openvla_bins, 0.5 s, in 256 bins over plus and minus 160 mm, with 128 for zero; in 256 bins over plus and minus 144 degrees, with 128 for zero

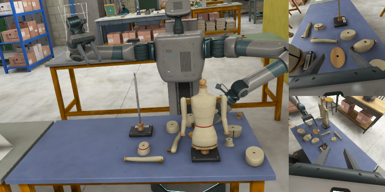R -269 -188 1481, 47 85 -25, -80 29 -53, 59. L 305 142 1462, -64 69 35, 11 -37 92, 104. Base. Camera 759, -10 -93 -36

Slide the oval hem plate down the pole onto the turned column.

128 128 128 128 128 128 117 120 160 142 128 128 128 207 128 128 128
